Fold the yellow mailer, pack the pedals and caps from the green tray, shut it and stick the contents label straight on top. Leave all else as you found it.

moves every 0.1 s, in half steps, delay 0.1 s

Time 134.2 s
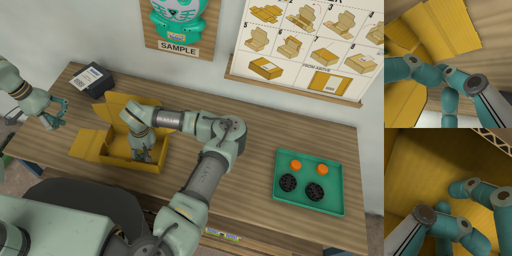C558 R464719360500600501401500516023t500531596i512502642m485501642e529650335 L395690370537593494408538514009t500495645i514492614m486493615e313642338

Lt500504501i502499497m498499495
Lt500502501
R504516495 L495530496501502497500t500501500i501499499
R504518495 L485574495499502491500
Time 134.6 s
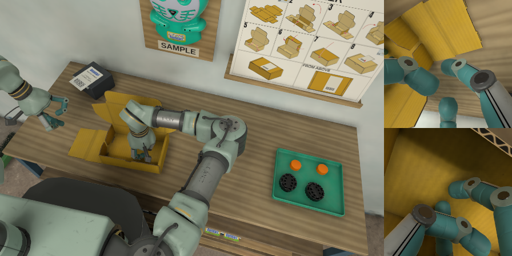C558 R464719360500600501401499516022t500531596i512502642m485501642e529650335 L395690370537593494409538514009t500500647i517491609m484491608e313642338

R504520495 L477612493497502488500
R505524497 L474624493499502487500
L481614496499502491500
L489598498
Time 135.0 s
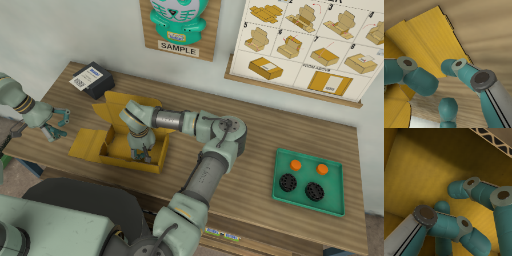C558 R463720360499600501401499516023t500531596i512501641m485500641e529650335 L391708369543590493411544515009t500500646i517490608m484491608e310649333

L500568500
R507522496497500499500 L506538498
L513514499
L518502495
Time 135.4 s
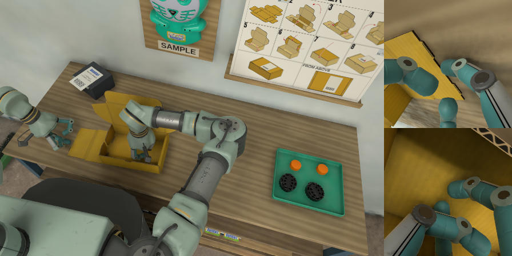C558 R463720360499600501401499515023t500531596i512501641m485500641e529650335 L391720369544589492412545515010t500499646i517490608m484491608e310655332

L523500495
L525500494t500502502
L518500495t500503502
hold
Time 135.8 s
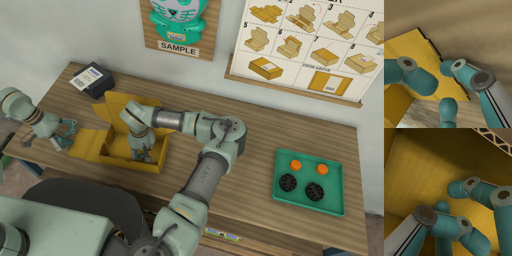C558 R463720360499600501401499515022t500531596i512501641m485500641e529650335 L393720368544589493412545515010t500499646i517490608m484491608e311656333

L514502496499500498500
hold
hold
L512496497t500501501
L512488497
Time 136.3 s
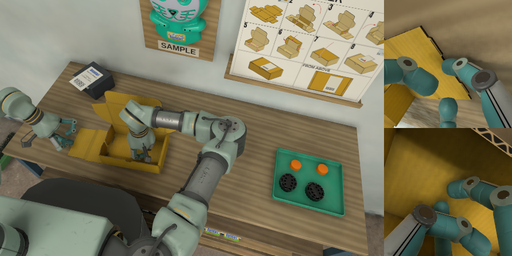C558 R463720360499600501401499515023t500531596i512500641m485500641e529650335 L394719368545589493412545515009t500501647i517490608m484491608e311656333

L514478496t500500501
L516472495
L518466495t500496498
L521462496t500494498e505484511
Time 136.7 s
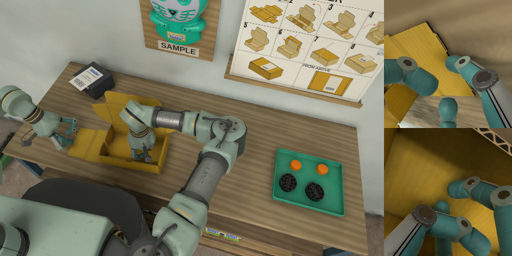C558 R463720360499600501401499515022t500531596i513501641m485500641e529650335 L395716368545589493412545515014t500507651i517490608m484491608e312655334

L527462495t500491496
L532464494t500489495
L538468493t500487494
L538470493t500486493
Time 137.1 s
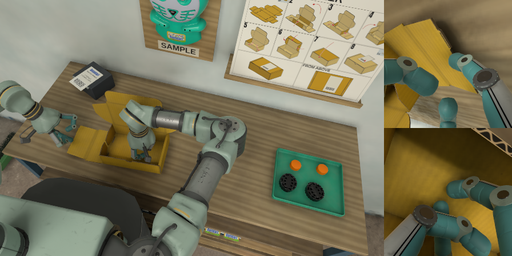C558 R464720360499600501401499516022t500531596i512499641m485499641e529650335 L397711368544589493412545515015t500509652i517490608m484491608e312652335

L532480491t500485492
Lt500485492
Lt500490494
hold
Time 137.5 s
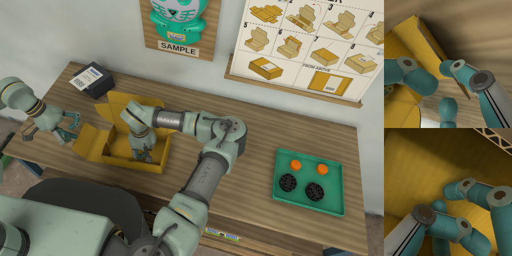C558 R464720360500600501401500516020t500531596i509498640m486496639e529650335 L402707367544589493412545515012t500495644i517490608m484491608e314652338

Lt500498498
Lt500505503
Lt500508505
Lt500508505
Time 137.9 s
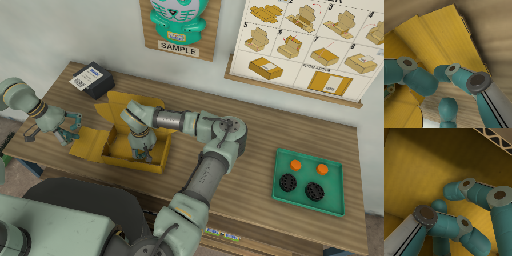C558 R464720360500600501401500516020t500531596i509498640m486496640e529650335 L402707367545589492412546515013t500493643i517490608m484491608e314652338

hold
Lt500502501
L500500500
hold
hold
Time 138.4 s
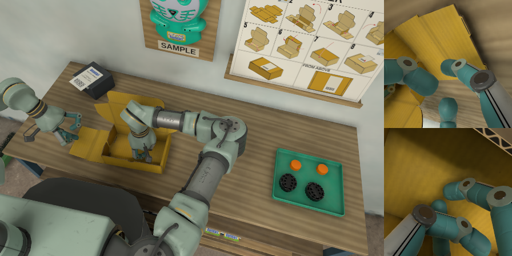C558 R464720360500600501401500516020t500531596i509498640m486496639e529650335 L402707367545589492412546515009t500500647i517490608m484491608e314652338

L502498499
hold
hold
L472502504
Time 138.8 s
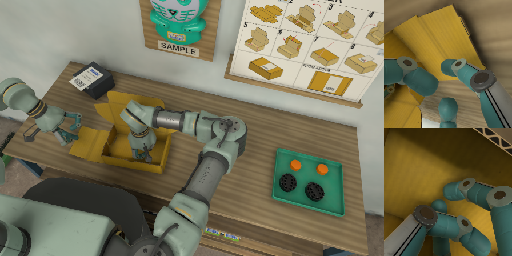C558 R464720360500600501401500516020t500531596i509498640m486496639e529650335 L402708367545589492412546515009t500500647i517490608m484491608e314652338

L444512509
L432538512
L448560507
L473564503
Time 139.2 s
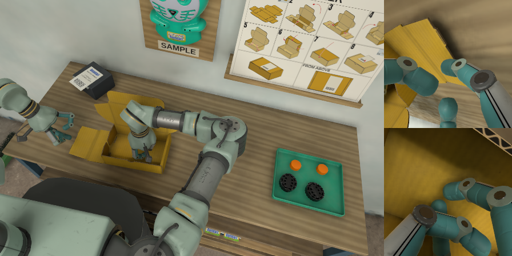C558 R464720360500600501401500516020t500531596i509498640m486496639e529650335 L394711369545589492412546515009t500500647i517490608m484491608e310652333

L493550500
L502526499
hold
hold
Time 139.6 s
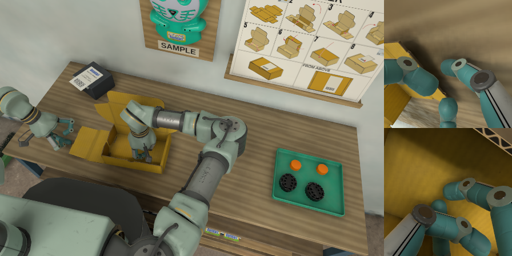C558 R464720360500600501401500516020t500531596i509498640m486496639e529650335 L391720369545589492412546515010t500499646i517490608m484491608e310655332

L502500499
hold
Lt500502501
hold
R501516494 L511500498
R501510494 L524500497
R501508494 L537500495
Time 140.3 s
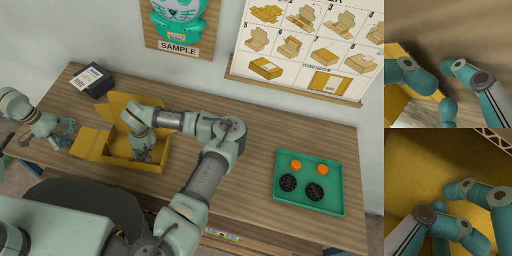C558 R464720360500600501401500516020t500531596i509498640m486496639e529650335 L392720369545589492412546515010t500499646i517490608m484491608e310655332

L543500494t500503502
R500508493 L541490491
L536472489t500504502
L533454489
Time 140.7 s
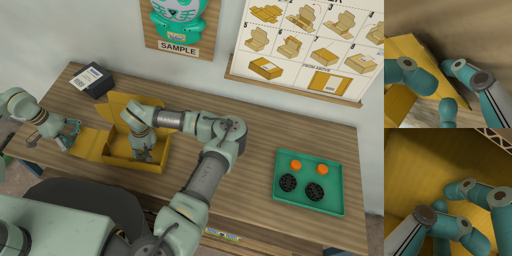C558 R464720360500600501401500516020t500531596i509498640m486497640e529650335 L399719368545589492412545515009t500500647i517490608m484491608e313657335

Rm498506504 L536440489t500500499e515476524
L545436486t500498499
L560434483t500497499
L574438479t500497499
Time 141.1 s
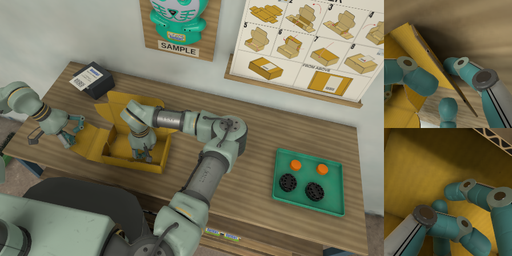C558 R464720360500600501401500516020t500531596i509499640m486497640e529650335 L406708366545589493412545515011t500502648i517490608m484491608e317653340

L585446477500502500500t500496498
L589458477
L589474477t500494497m499500500
L580486478
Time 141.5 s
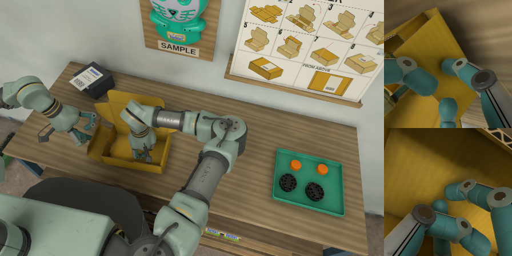C558 R464720360500600501401500516020t500531596i509499640m487497640e529650335 L419701363545589493412545515009t500500646i517490608m484491608e324652347

L565496480
L522504491t500501501
L459516507t500503502
L408532520498500494500t500504503
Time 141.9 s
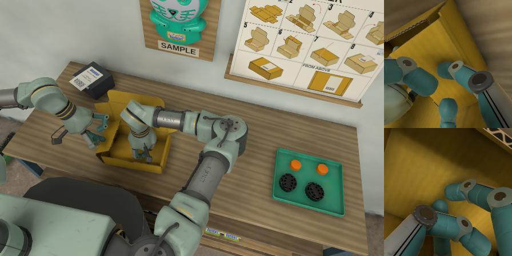C558 R464720360500600501401500516019t500531596i509500641m487498641e529650335 L427700361545589492412545516013t500494644i517490608m483491608e332653352

L388548528497500483500t500505503
L391556529495500470500t500505502
L397554532494500461500t500502501
L406540531494498461500t500501500
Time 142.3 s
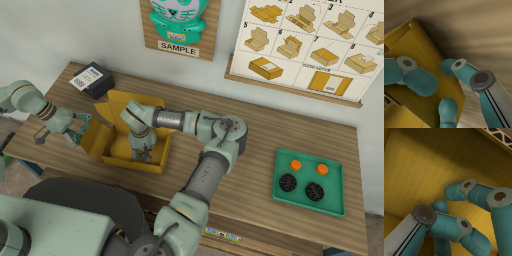C558 R464720360500600501401500516019t500531596i509500641m487497640e529650335 L408709366557581490420558514010t500501647i517490608m483491608e314657336

L424520529496498467500t500499500
L449504520498498478500
hold
hold
